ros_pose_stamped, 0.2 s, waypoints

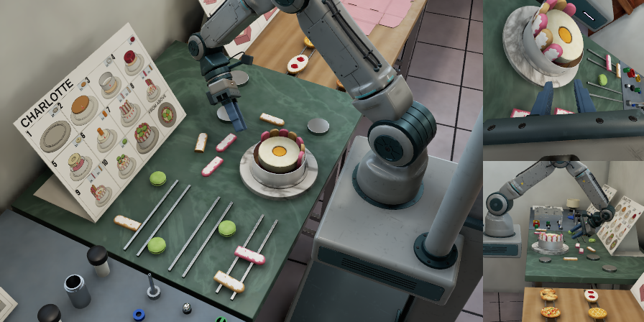R 445 -21 96, -63 47 -62, -8 75 66, 32. Base. Camera 40 898 1065, 27 -62 -74, -92 -39 -1
pose: {position: {x: 0.4450, y: -0.0207, z: 0.0958}, orientation: {x: 0.155, y: -0.886, z: -0.319, w: 0.299}}
gripper: {position: 0.0315}
base: {forward: 0.0000, left: 0.0000, turn_left: 0.000}

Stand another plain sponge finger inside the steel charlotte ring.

pose: {position: {x: 0.4703, y: -0.0195, z: 0.0835}, orientation: {x: 0.322, y: -0.860, z: -0.358, w: 0.169}}
base: {forward: -0.0002, left: 0.0000, turn_left: 0.000}
